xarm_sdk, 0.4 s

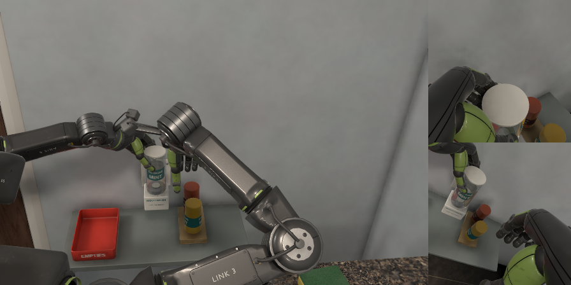R 410 -271 344, 0 0 -100, 100 0 0, 64, tips 15 8 125, 21 87 125, 4 87 125, -12 88 122, -28 88 109. L 600 -165 249, 2 -58 -81, -100 -4 0, 52, tips 15 -13 125, 21 -80 125, 4 -80 125, -13 -75 122, -27 -77 109. Camera -377 -402 926, 85 6 -52, 10 -99 4
right.set_servo_cartesian([410.4, -271.5, 344.3, -179.9, -0.1, 90.0])
right.set_gripper_position(567)
right.move_thumb(15.1, 7.9, 124.8)
right.move_index(20.9, 86.6, 125.3)
right.move_middle(4.1, 87.4, 125.4)
right.move_ring(-12.4, 87.6, 121.7)
right.move_little(-27.9, 88.3, 108.8)
left.set_servo_cartesian([600.0, -164.8, 249.3, 179.7, -35.7, -87.4])
left.set_gripper_position(457)
left.move_thumb(15.0, -13.4, 124.6)
left.move_index(20.6, -80.4, 125.3)
left.move_middle(3.6, -79.5, 125.4)
left.move_ring(-12.5, -74.6, 121.9)
left.move_little(-27.4, -76.9, 109.4)

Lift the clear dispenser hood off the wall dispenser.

right.set_servo_cartesian([411.1, -271.5, 344.0, -179.9, -0.1, 90.0])
right.set_gripper_position(571)
right.move_thumb(15.1, 6.7, 124.8)
right.move_index(20.9, 87.0, 124.9)
right.move_middle(4.0, 86.2, 125.4)
right.move_ring(-12.5, 87.2, 121.7)
right.move_little(-26.9, 88.3, 109.8)
left.set_servo_cartesian([600.6, -165.0, 256.5, 179.6, -35.7, -87.4])
left.set_gripper_position(324)
left.move_thumb(18.0, -50.0, 114.7)
left.move_index(20.6, -55.7, 120.4)
left.move_middle(4.7, -63.9, 122.4)
left.move_ring(-12.5, -70.5, 121.9)
left.move_little(-27.4, -71.9, 109.4)
